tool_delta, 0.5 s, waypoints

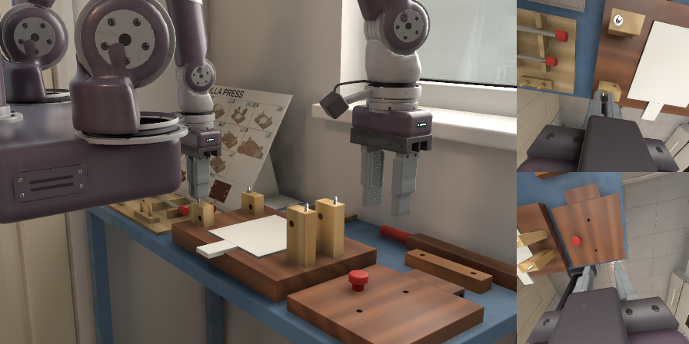R 167 220 731, -1 100 0, 59 0 -81, 40. L -119 304 1091, 0 100 0, 59 0 -81, 11. Base. Camera 409, 0 24 97, 100 1 0

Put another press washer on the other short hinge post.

R500500500500500500499 L499500512501500500489 B500500500
